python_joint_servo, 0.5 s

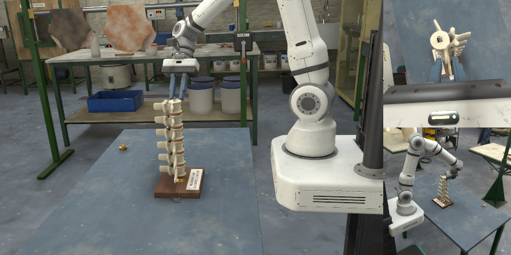R joints 20 9 119 38 66 58, 470 -14 288, 8 57 -82, 99 -14 -1, 21. Torso joints 525. Base. Camera 245 1035 557, 16 -93 -33, -99 -15 -6
arm.servo_j([0.347, 0.158, 2.071, 0.666, 1.156, 1.017])
arm.gripper.move(0.021)
torso.move(0.525)
base.move(0.000, 0.000, 0.000)

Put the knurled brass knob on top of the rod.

arm.servo_j([0.406, 0.359, 1.709, 0.451, 1.346, 0.746])
arm.gripper.move(0.052)
